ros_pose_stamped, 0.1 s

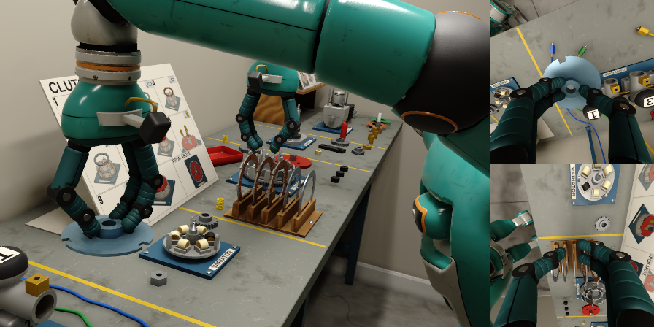R 459 -26 184, 0 0 -100, 94 -33 0, 17, tips 0 -18 146, 12 16 147, -12 16 147. L 618 350 182, 0 -1 -100, 65 76 -1, 19, tips 0 18 143, 12 -18 145, -12 -17 145. Base. Camera 469 811 406, 2 -95 -30, -99 -6 10
right_pose: {position: {x: 0.4585, y: -0.0257, z: 0.1844}, orientation: {x: 0.817, y: 0.577, z: -0.003, w: 0.000}}
right_gripper: {position: 0.0172}
right_thumb: {thumb_x: 0.0000, thumb_y: -0.0179, thumb_z: 0.1456}
right_index: {index_x: 0.0115, index_y: 0.0164, index_z: 0.1466}
right_middle: {middle_x: -0.0115, middle_y: 0.0163, middle_z: 0.1466}
left_pose: {position: {x: 0.6180, y: 0.3501, z: 0.1818}, orientation: {x: -0.347, y: -0.938, z: 0.003, w: 0.001}}
left_gripper: {position: 0.0188}
left_thumb: {thumb_x: 0.0000, thumb_y: 0.0183, thumb_z: 0.1432}
left_index: {index_x: 0.0115, index_y: -0.0179, index_z: 0.1450}
left_middle: {middle_x: -0.0115, middle_y: -0.0174, middle_z: 0.1449}
base: {forward: 0.0000, left: 0.0000, turn_left: 0.000}

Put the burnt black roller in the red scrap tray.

right_pose: {position: {x: 0.4746, y: 0.0226, z: 0.1804}, orientation: {x: 0.917, y: 0.398, z: 0.001, w: 0.001}}
right_gripper: {position: 0.0178}
right_index: {index_x: 0.0115, index_y: 0.0167, index_z: 0.1470}
right_middle: {middle_x: -0.0115, middle_y: 0.0167, middle_z: 0.1470}
left_pose: {position: {x: 0.6177, y: 0.3500, z: 0.1827}, orientation: {x: -0.347, y: -0.938, z: 0.004, w: 0.001}}
left_gripper: {position: 0.0041}
left_thumb: {thumb_x: 0.0000, thumb_y: -0.0126, thumb_z: 0.1258}
left_index: {index_x: 0.0115, index_y: 0.0081, index_z: 0.1330}
left_middle: {middle_x: -0.0115, middle_y: 0.0075, middle_z: 0.1329}
